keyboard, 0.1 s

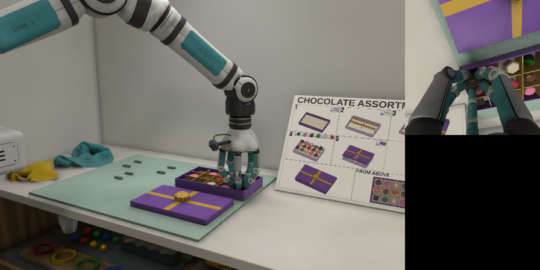R 96 347 992, 0 100 0, 20 0 98, 24, tips 0 -20 147, 20 -6 147, 12 17 147, -12 16 147, -19 -6 147. Base. Camera 401, 0 21 98, 100 1 0

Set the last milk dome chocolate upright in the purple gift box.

> r3 z3 thumb 0 -1 0 index 3 -1 0 middle 1 1 0 ring -1 1 0 little -3 -1 0
